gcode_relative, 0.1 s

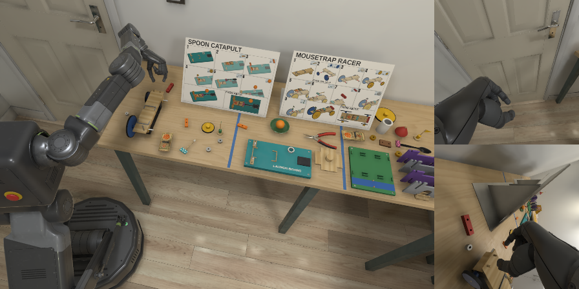R 528 -450 121, -53 0 -85, 0 -100 0, 19, tips 15 23 125, 15 70 126, 6 44 75, -10 40 66, -21 39 59. L 517 275 207, 0 -41 -91, -100 0 0, 5, tips 15 -32 125, 16 -61 126, 6 -43 74, -10 -40 66, -22 -39 59. Base. Camera -451 -641 1023, 55 -5 -83, -6 -100 2

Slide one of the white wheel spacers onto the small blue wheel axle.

T1 G91 G1 X1.5 Y-0.3 Z-11.3 A0.0 B0.0 C0.0 S18.9
T2 G91 G1 X0.0 Y0.0 Z0.0 A0.0 B0.0 C0.0 S5.3
